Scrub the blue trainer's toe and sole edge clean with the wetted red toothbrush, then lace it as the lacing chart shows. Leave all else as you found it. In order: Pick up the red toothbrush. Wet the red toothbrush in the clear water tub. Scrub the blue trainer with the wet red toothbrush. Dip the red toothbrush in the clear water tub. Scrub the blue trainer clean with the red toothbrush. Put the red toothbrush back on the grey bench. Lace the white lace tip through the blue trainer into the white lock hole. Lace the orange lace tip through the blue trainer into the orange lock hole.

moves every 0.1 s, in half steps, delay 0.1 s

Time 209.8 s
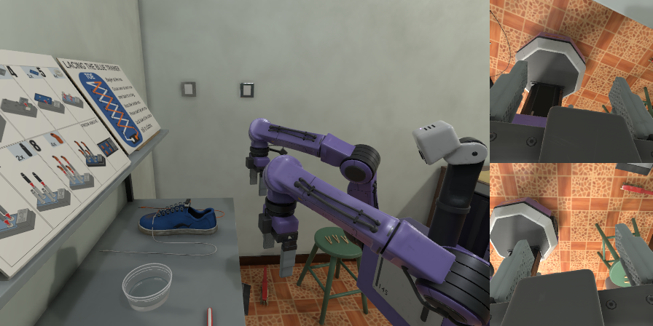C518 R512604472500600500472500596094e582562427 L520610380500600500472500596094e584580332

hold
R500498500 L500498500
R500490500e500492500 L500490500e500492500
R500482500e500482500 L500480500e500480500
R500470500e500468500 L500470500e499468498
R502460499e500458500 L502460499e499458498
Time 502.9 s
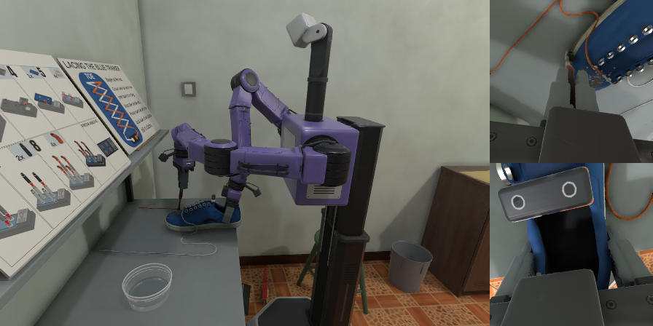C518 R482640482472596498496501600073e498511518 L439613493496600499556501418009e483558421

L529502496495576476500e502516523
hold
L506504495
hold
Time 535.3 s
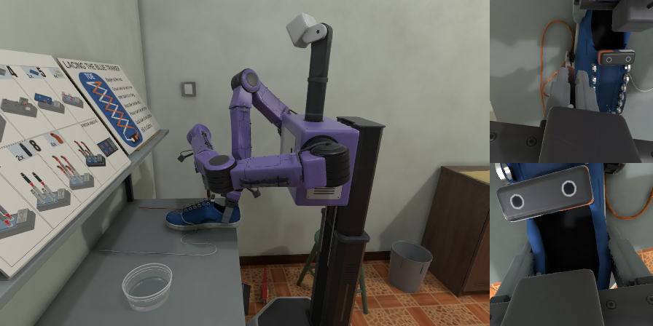C518 R482640482472596500500501600073e498511517 L463614496516599494481497402009e484570421

L416502499498486521500e502498520
L422500497496466515500e502490523
L435500495497448510500
L459500495497454507500
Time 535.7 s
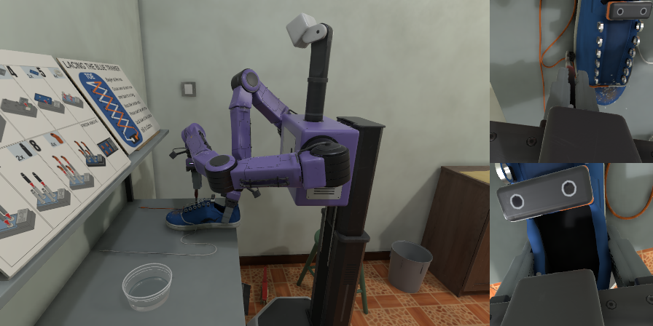C518 R482640482472596500500501600073e499511517 L451615496504600495488496401009e484570423

hold
L490502497
hold
hold
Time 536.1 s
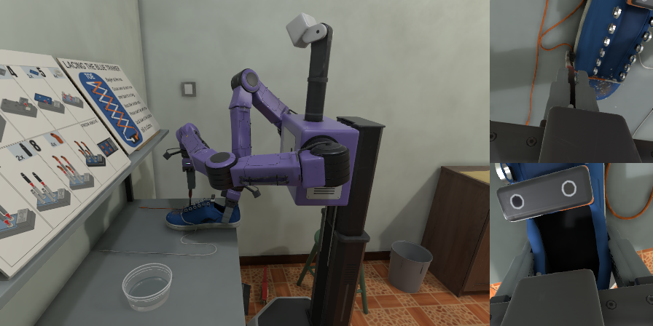C518 R482640482472596500500501600073e498511517 L446614496503600497507496400009e484569424

hold
L510500497497476495500
L526500499497458490500
L553500499498464484500e497496482
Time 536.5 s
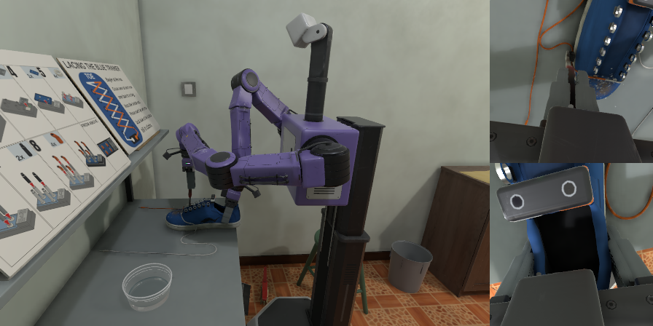C518 R482640482472596500500501600073e498511517 L446614496503600497510496401009e484569424

L574500496497486482500e498504480
L581502493494502475500
L576504492495512469500
L566506489497534465500
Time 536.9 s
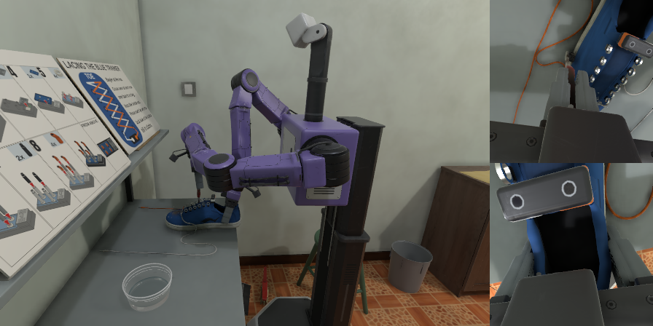C518 R482640482472596499500501600073e498511517 L456614496511599499523497403009e483569420

L552504490501556470500e504514512
L523502491501558484500e504514516
L492500496501544502500e503508515
L462500498500524517500e501500512
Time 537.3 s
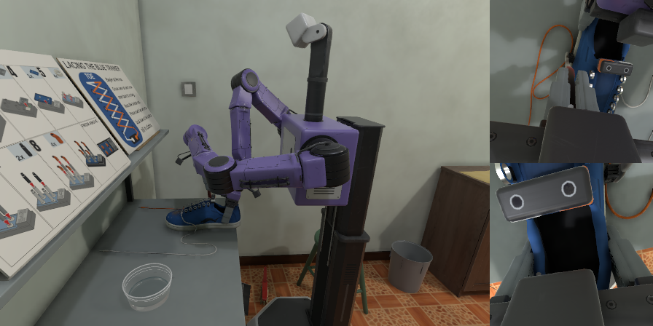C518 R482640482472596499500501600073e498511517 L465614495525597496497497400009e484571421

L437500498498508528500e501500509
L423502499495496528500
L413502499495486523500
L416502496493468517500
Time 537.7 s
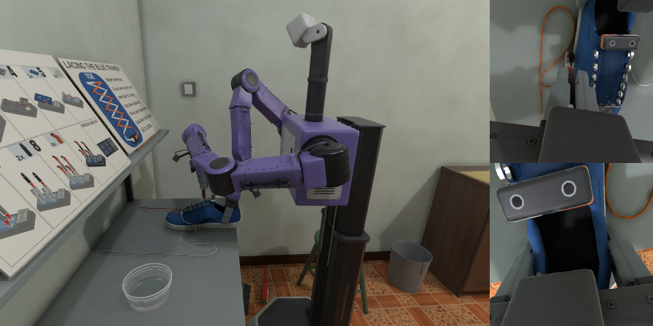C518 R482640482472596499500501600073e498511517 L458614495515599496489498401009e484572422

L428500492493452515500e501486519
L468500496493444510500
L507500500494448505500
L547502501494468499500
